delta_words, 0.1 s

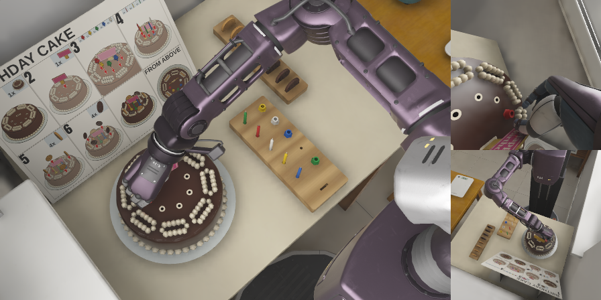R -153 855 284, -31 95 9, -45 -6 -89, 11, tips 12 22 104, 13 56 105, 6 37 62, -8 34 55, -18 33 50. Base. Camera 991, -1 92 40, 100 1 0

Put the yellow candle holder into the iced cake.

R right 3 up 29 away 1 tipaway 0t500501500i500500500m500500500r500500500l501500499 B500500500
